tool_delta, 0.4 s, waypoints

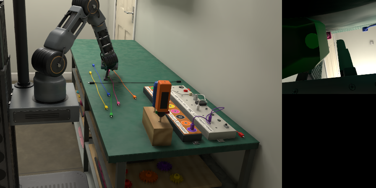R -147 540 1799, -8 50 86, -100 0 -10, 28. Base. Camera 576, 3 36 93, 100 -8 0

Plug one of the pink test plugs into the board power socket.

R508501519500500500500 B500500500
